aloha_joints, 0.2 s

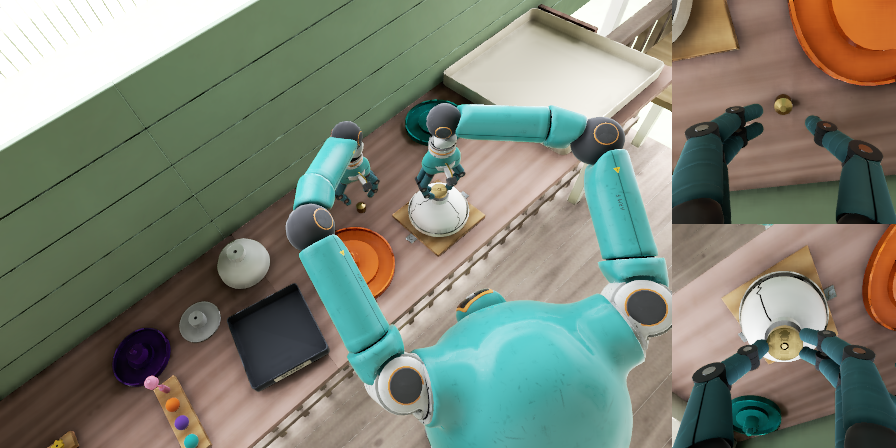R joints 121 41 -82 82 114 -93 -23, 473 -23 1120, 0 1 -100, 0 100 1, 33, tips 0 -25 145, 12 25 147, -12 24 146. L joints 129 45 -123 68 -46 75 134, 575 172 1054, 0 0 -100, -22 98 0, 47, tips 0 33 146, 12 -31 146, -12 -31 146. Torso joints 471. Base. Camera -166 259 2051, 56 0 -83, -24 -96 -16
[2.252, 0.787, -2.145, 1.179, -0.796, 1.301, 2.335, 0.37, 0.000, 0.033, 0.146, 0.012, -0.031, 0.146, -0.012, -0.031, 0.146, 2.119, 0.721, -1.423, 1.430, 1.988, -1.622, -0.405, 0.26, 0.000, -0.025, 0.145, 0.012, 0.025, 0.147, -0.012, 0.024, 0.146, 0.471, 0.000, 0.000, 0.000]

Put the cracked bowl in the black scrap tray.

[2.288, 0.782, -2.130, 1.117, -0.774, 1.388, 2.310, 0.47, 0.000, 0.038, 0.145, 0.012, -0.038, 0.146, -0.012, -0.037, 0.146, 2.155, 0.719, -1.422, 1.382, 2.020, -1.661, -0.433, 0.14, 0.000, -0.015, 0.143, 0.012, 0.016, 0.145, -0.012, 0.016, 0.145, 0.472, 0.000, 0.000, 0.000]
